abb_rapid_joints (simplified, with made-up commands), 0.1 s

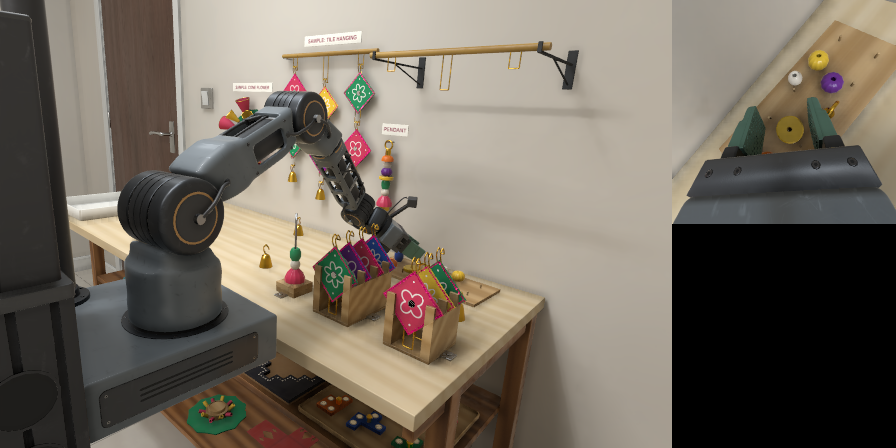R joints -9 57 80 90 -40 127, 706 -17 67, 62 -55 -56, -68 -73 -3, 54. Torso joints 448. Base. Camera -228 -604 410, 71 66 -25, 69 -72 5
MoveAbsJ [-9.3,56.7,80.4,89.8,-40.1,126.8], v10, fine, tool0;
g_MoveTo 53.9;
Set_torso [447.6];
Set_base [0.0,0.0,0.0];

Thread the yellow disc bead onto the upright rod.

MoveAbsJ [-9.2,58.6,79.8,88.1,-40.0,128.9], v100, fine, tool0;
